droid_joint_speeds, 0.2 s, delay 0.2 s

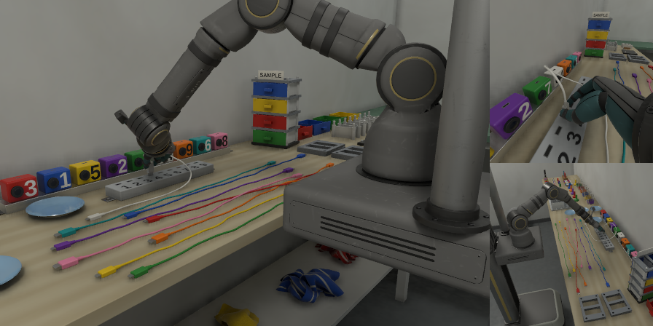R joints -21 57 5 83 98 -56 7, 620 89 54, 69 -1 -73, 2 -100 3, 4, tips 13 28 104, 13 53 105, 5 37 56. Torso joints 537. Base. Camera -182 704 326, 62 -74 -26, -77 -64 0

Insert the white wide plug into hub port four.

[0.00, 0.01, 0.00, -0.01, 0.00, 0.00, 0.00, 1.00, 0.002, 0.016, -0.010, 0.005, -0.018, -0.010, 0.000, 0.002, -0.007, 0.000, 0.000, 0.000, 0.00]
